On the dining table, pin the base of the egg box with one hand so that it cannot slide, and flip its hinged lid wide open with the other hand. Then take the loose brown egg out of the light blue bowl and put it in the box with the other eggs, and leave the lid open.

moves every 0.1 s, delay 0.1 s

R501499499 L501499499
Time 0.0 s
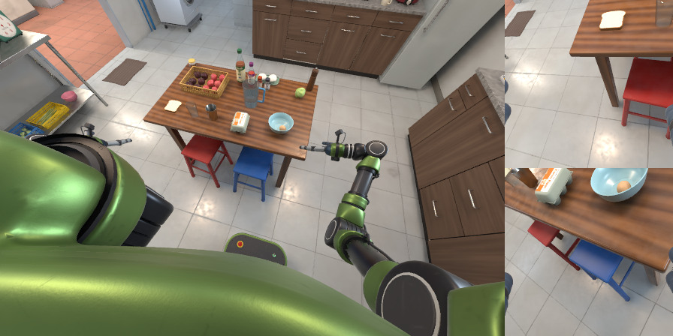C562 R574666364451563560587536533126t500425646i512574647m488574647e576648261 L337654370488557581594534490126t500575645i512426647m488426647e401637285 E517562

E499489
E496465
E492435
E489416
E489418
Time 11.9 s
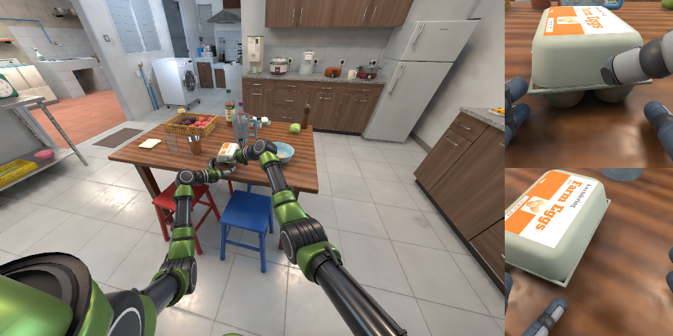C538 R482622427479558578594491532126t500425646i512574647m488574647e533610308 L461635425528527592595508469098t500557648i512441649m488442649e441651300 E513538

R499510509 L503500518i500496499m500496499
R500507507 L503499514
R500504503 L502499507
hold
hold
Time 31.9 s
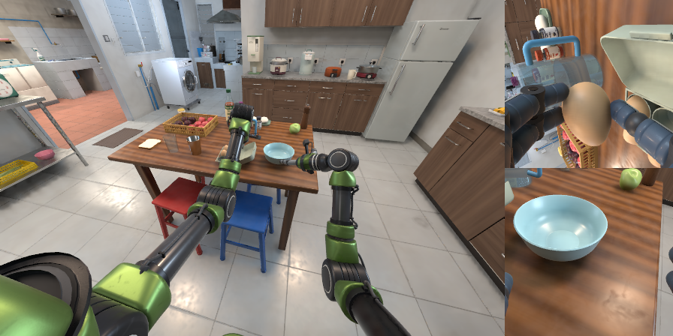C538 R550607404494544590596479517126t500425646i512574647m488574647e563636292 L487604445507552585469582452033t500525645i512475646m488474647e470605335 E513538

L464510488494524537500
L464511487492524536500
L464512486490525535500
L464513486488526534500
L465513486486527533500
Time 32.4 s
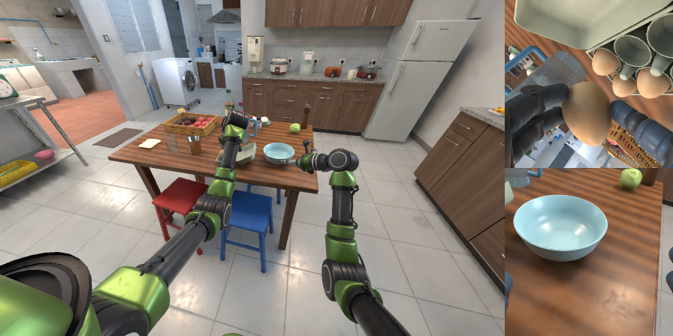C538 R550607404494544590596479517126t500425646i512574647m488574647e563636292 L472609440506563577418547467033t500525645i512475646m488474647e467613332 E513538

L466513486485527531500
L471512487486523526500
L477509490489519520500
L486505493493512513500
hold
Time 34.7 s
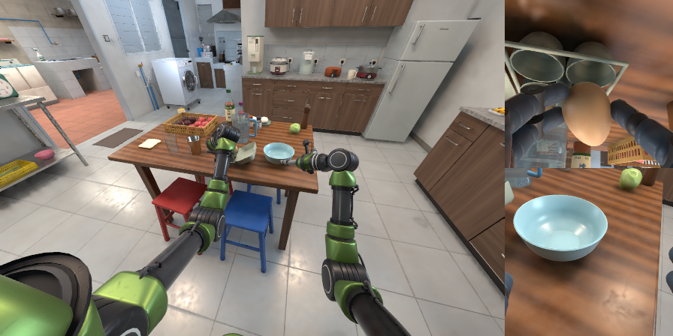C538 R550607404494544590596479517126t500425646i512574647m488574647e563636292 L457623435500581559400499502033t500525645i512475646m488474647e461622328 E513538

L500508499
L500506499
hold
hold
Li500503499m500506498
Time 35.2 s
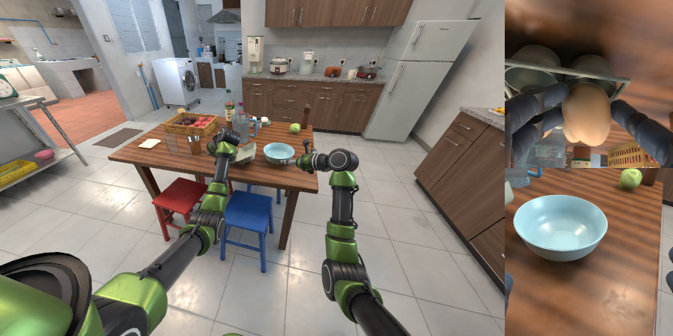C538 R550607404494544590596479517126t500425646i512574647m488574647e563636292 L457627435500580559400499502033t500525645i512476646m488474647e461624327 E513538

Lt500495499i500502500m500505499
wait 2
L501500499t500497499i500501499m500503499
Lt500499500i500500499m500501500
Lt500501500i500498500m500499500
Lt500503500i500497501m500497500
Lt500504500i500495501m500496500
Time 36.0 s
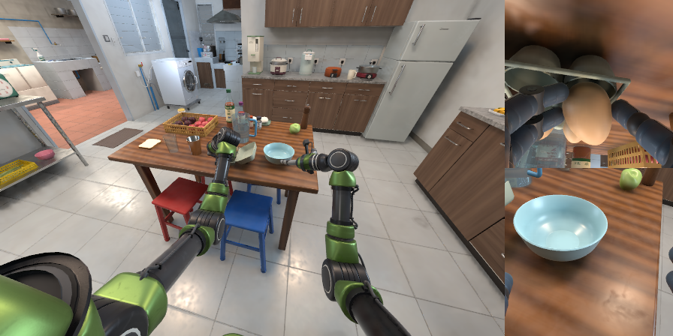C538 R550607404494544590596479517126t500425646i512574647m488574647e563636292 L457627435500581559400499502036t500527645i512475646m488473647e461624327 E513538

hold
L500500499i500494501
Li500494501
Li500493501
hold
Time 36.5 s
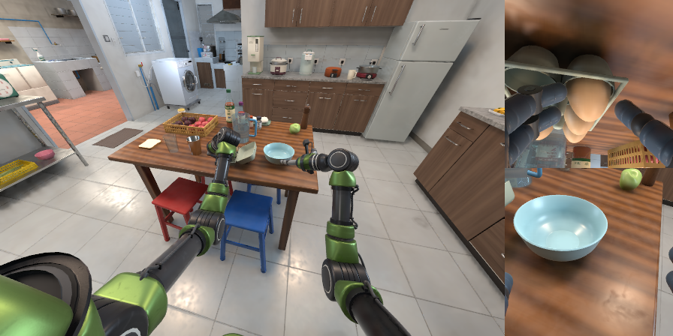C538 R550607404494544590596479517126t500425646i512574647m488574647e563636292 L457627435500581559400499502042t500531645i512473646m488469647e461624327 E513538

L500497499i500493501
L500493499i500493501
L500486499
L499477498
R500499499 L495471495500499500500t500509500i500494500m500492500
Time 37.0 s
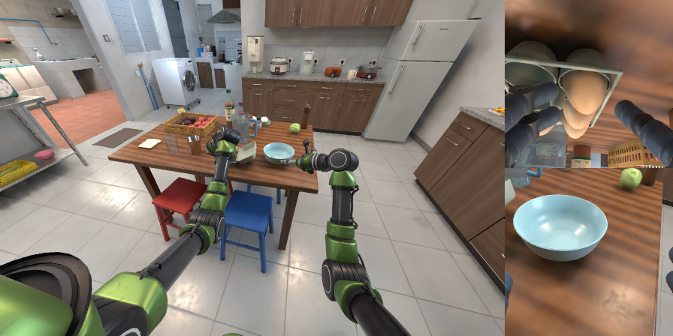C538 R550607404494544590596479517126t500425646i512574647m488574647e563636292 L457624435500581559400499502045t500531645i512466647m488469647e461623327 E513538

L487469489500498500500t500517500i500487500m500483500
L478471482500496500500t500517500i500487500
L469475474500495500500
L466480472500494500500
L468485473500495500500
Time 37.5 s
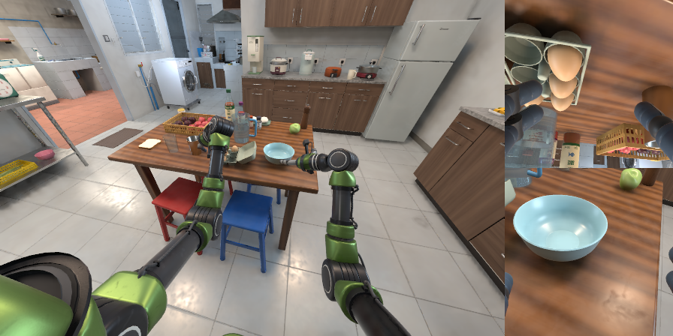C538 R550607404494544590596479517126t500425646i512574647m488574647e563636292 L449613428498580559400499497078t500548645i512453647m488453647e459621329 E513538

L477489480500496500500
L487494488
hold
hold
hold
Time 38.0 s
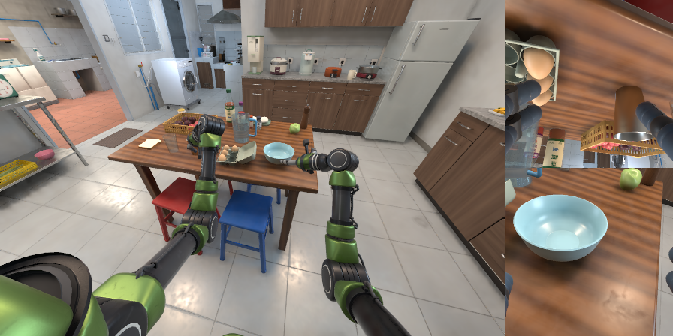C538 R550607404494544590596479517126t500425646i512574647m488574647e563636292 L441610422495580559400499493079t500549645i512452647m488453647e455624328 E513538

hold
hold
hold
hold
hold
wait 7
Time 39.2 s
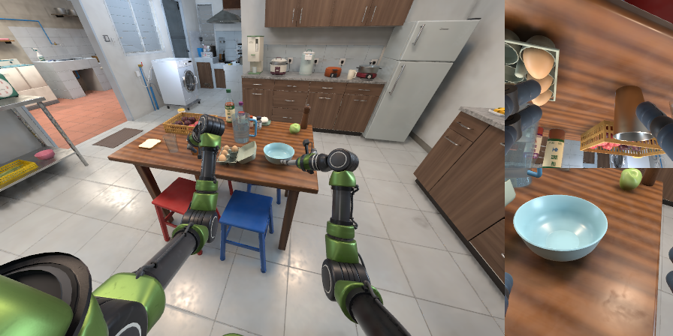C538 R550607404494544590596479517126t500425646i512574647m488574647e563636292 L441610422495581559400499493079t500549645i512452647m488453647e455624328 E513538

hold
hold
hold
hold
hold
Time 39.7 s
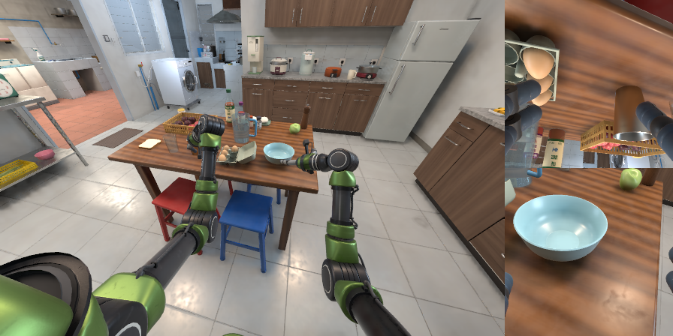C538 R550607404494544590596479517126t500425646i512574647m488574647e563636292 L441610422495581559400499493079t500549645i512452647m488453647e455624328 E513538

done
